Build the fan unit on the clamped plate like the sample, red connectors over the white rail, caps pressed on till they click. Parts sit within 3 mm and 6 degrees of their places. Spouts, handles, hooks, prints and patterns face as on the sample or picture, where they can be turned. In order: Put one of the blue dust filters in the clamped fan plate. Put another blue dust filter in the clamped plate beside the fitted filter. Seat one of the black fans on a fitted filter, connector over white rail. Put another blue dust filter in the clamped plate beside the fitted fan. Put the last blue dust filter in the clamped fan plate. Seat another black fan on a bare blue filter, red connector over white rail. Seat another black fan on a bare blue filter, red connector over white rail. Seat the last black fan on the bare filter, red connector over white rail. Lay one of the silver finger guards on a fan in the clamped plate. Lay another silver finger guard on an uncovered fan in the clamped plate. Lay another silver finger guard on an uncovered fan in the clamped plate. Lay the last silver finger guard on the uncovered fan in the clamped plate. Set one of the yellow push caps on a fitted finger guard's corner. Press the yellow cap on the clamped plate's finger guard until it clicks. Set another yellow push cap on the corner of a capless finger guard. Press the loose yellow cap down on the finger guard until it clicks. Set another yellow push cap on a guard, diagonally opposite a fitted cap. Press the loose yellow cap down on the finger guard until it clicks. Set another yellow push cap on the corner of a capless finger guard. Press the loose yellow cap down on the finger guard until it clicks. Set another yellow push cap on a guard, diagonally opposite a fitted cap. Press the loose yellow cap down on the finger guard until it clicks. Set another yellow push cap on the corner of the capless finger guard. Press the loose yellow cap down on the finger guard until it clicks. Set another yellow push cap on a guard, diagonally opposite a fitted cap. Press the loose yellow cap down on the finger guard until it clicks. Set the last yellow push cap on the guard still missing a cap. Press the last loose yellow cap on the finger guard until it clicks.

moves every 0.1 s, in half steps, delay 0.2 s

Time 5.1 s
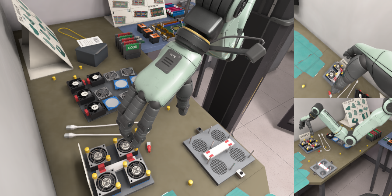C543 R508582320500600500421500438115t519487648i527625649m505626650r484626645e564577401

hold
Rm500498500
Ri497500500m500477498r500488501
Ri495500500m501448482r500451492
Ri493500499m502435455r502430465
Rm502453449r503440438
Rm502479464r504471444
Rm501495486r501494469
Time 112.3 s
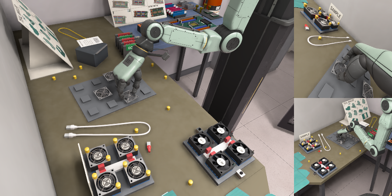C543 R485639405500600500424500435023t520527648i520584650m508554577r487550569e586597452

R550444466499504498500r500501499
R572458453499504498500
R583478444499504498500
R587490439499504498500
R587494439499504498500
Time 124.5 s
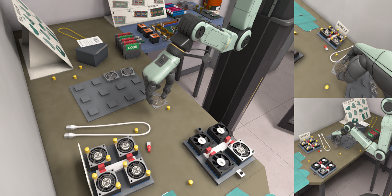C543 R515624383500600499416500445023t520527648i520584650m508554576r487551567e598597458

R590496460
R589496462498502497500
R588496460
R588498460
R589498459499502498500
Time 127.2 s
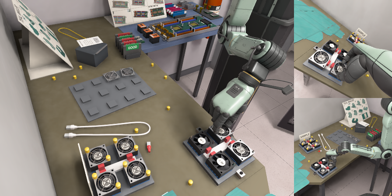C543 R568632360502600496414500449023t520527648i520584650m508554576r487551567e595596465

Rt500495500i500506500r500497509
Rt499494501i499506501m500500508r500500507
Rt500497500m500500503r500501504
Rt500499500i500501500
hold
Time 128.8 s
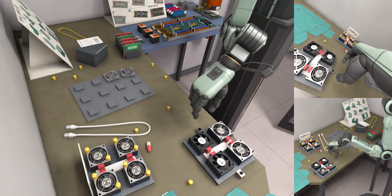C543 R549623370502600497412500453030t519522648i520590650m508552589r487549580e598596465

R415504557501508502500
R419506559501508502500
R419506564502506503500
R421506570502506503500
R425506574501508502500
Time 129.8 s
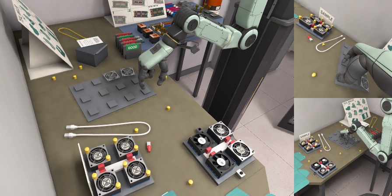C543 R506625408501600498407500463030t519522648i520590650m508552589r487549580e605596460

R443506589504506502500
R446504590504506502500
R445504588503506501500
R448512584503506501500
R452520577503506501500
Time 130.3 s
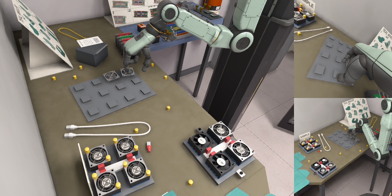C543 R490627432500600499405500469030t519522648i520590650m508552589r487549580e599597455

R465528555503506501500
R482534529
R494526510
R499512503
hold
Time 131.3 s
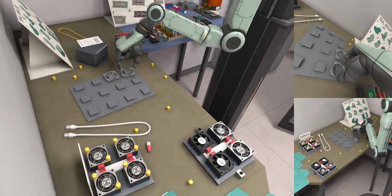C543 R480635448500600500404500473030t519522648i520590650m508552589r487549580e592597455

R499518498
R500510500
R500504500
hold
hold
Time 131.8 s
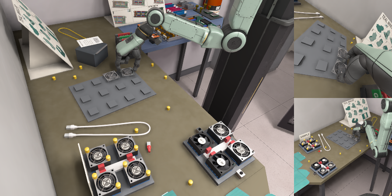C543 R481639448500600500404500473030t519522648i520590650m508552589r487549580e593597454

Rt500501500i500498500
Rt500505500i500495500
Rt500508500i500492500
Rt500504500i500495500
Rt500503500i500495500
Rt501500500i500498500
Rt500505500i500493499m500500498r500500498
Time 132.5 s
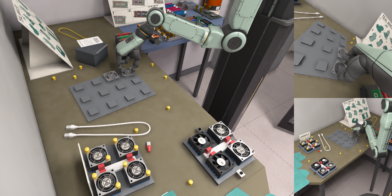C543 R481639448500600500404500473022t519528648i520585650m508552589r487549580e593597454

Rt500509499i501490498m500500496r500500496
Rt500509498i501489497
Rm500500496r500500496
Rm500500496r500500497
Rt501510498m500500496r500500497
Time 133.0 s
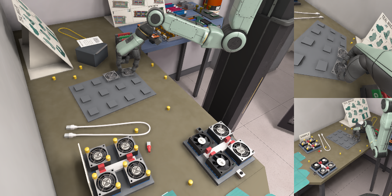C543 R481639448500600500404500473022t519527649i520583650m508552586r487549576e593597454

Rm500500496r500500497
hold
Rm500500496r500501497
hold
R500496500i501491498m500501497r500501497
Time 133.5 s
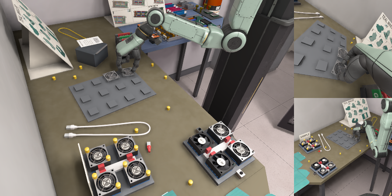C543 R481639448500600500404500473022t519526649i520583650m508552580r487549572e593597454

R500480500
R502460496m500502499r500501498
R517446474498496501500
R536444446498494501500
R551462426499494498500
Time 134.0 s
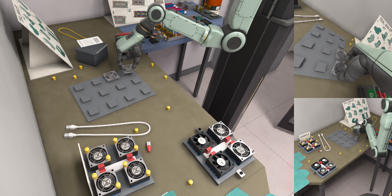C543 R481633447500600500404500473023t519526649i520583650m508554576r487550568e592597454

R560482413499494498500
R563492410499494498500
R561496411499494498500
R561496411497494499500
R560494409497494499500
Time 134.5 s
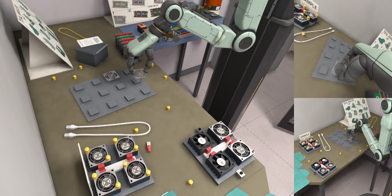C543 R496626425500600500405500467023t519526649i520583650m508554576r487551568e602597456

R561496411497494499500
R560496413497494499500
R559496414499494498500
R558496413498492497500
R558496413
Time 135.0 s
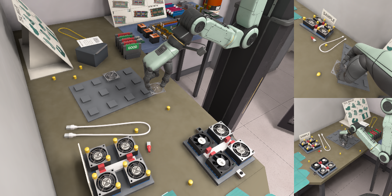C543 R511624402500600499407499463023t519526649i520583650m508554576r487551568e606596462

R559496414497494499500
R559496412497492499500
R559494412499494498500
R560496409499494498500
R560496409498494497500
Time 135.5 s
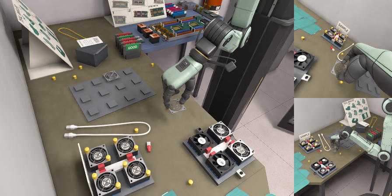C543 R528623378500600498409499458023t519526649i520583650m508554576r487551568e600597462

R560496409498494497500
R562496408499494498500
R561498411497494499500
R561500411497494499500
R557504415499494498500
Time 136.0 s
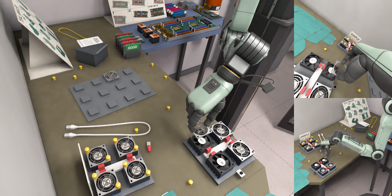C543 R545622353501600498412500453023t519526649i520583650m508554576r487551568e593597448

R550510424499494498500
R537520445
R519528470
R507520489497498499500
R502508499
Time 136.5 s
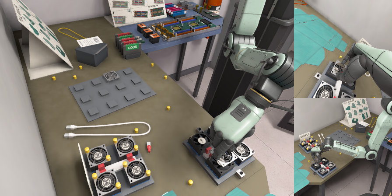C543 R560625330501600498414500449023t519526649i520583650m508554576r487551568e592595433

hold
R498500501
hold
hold
R497502499499500498500
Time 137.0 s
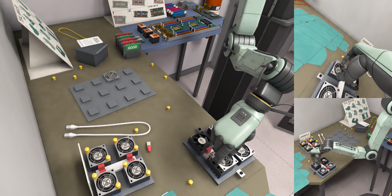C543 R561627330501600497414499448023t519526649i520583650m508554576r487551568e592595433

R496504500498502497500
R497504499
R499506498
R500508500
R501510502
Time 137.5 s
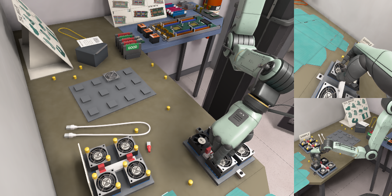C543 R560628329503600496414500449023t519526649i520583650m508554576r487551568e592595433

R500512500
R500512500
R500508500
hold
hold
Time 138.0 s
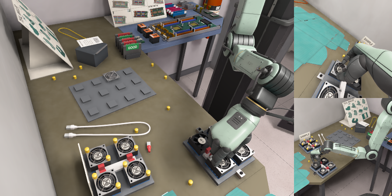C543 R560631329503600496414500449023t519526649i520583650m508554576r487551568e592595434

hold
Rt501509498i501492498r500501501
Rt500504499i500498499m500499505r500499505
Rt500498500i500505500m500498510r500497508
Rt500496500i500507500m499501509r500497509
Rt500495500i500507500m500500505r500499507
Rm500500503
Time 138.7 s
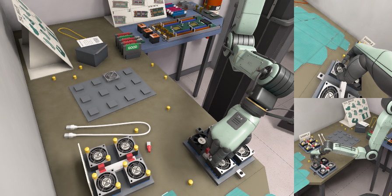C543 R560631329503600496414500449024t519526648i520585649m508552583r487549574e592595434

Rm500500502
Rm500499503r500500501
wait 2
R500488500
R499468503
R483458519502498499500
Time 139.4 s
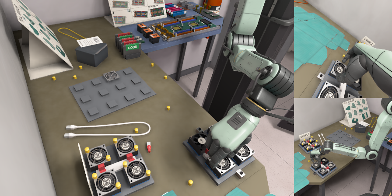C543 R560631329503600496414500449031t519522648i520591649m508552589r487548580e592595434

R457462549503498501500
R435474571
R428488582
R426498583
R427502580501500502500
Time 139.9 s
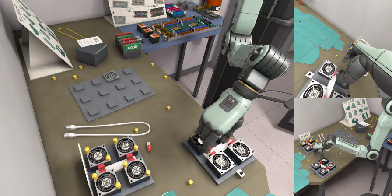C543 R552623339503600497414501448031t519522648i520591649m508552589r487548580e591596439

R427504580
R427504580501498502500
R428502582
R428504582502500503500
R427504580
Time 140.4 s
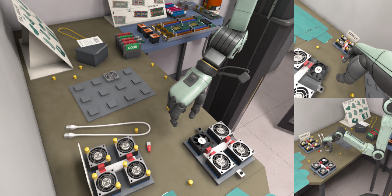C543 R531623362503600497415501447031t519522648i520591649m508552589r487548580e593597453

R427506580
R427504580503500501500
R428506582
R426506583502500503500
R427506580
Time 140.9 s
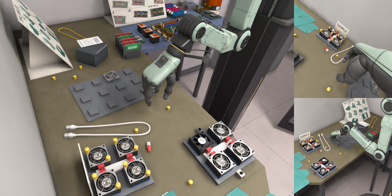C543 R511624385502600498415500447031t519522648i520591649m508552589r487548580e596597456

R427504580
R427504580503500501500
R427504580
R427506580503500501500
R428506582
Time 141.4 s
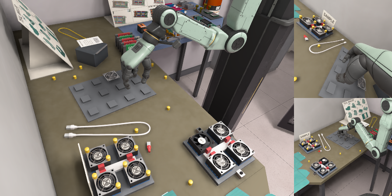C543 R490625408501600498416500446031t519522648i520591649m508552589r487548580e590597453

R428506582502498503500
R429510577
R435516571
R451526555
R473534532
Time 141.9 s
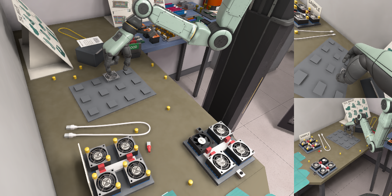C543 R470628430500600499416500445031t519522648i520591649m508552589r487548580e575595454

R489530513
hold
hold
hold
hold
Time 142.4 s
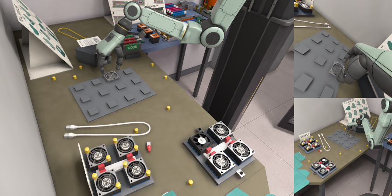C543 R463634439500600499416500445031t519522648i520591649m508552589r487548580e569594456

R499510498
R498522497
R500524496
R499520498
R500512500
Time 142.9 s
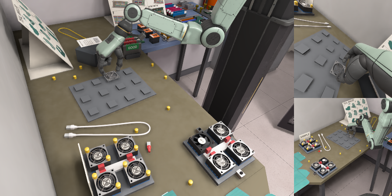C543 R462637439500600499416500445031t519522648i520591649m508552589r487548580e570594456

hold
hold
Rt500501500
Rt500505500i500496500
Rt500508500i500493500
Rt500505500i500490500
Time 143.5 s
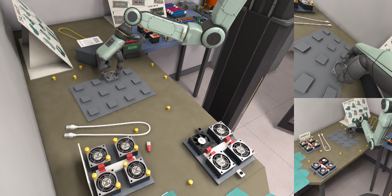C543 R462639438500600499416500445030t519522648i520591649m508552589r487548580e570594455

Ri500498500
Rt500505499i500496499m500500497r500500497
Rt501508499i501494499m500500496r500500496
hold
Rm500500496r500500496
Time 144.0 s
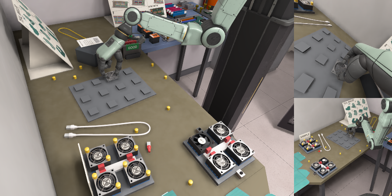C543 R462639438500600500416500445022t519528648i520585649m508552588r487548578e570594455

Rm500500496
Rm500500496r500500497
Rm500500496r500501497
Rm500500496r500501497
hold
